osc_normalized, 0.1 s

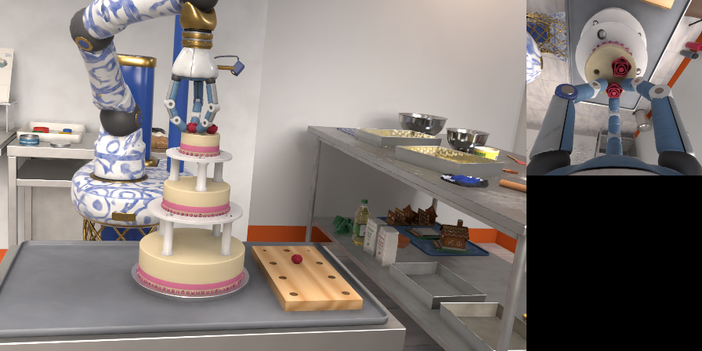R 521 200 331, -1 1 -100, 99 -17 -1, 23, tips 0 -20 146, 17 10 146, -17 10 146. Base. Camera 1620 207 480, -97 12 -21, 11 99 9

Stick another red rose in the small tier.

[0.000, 0.000, 0.000, 0.000, 0.000, 0.000, 0.59, 0.000, -0.016, 0.000, 0.018, 0.008, 0.000, -0.018, 0.008, 0.000, 0.000, 0.000, 0.000]
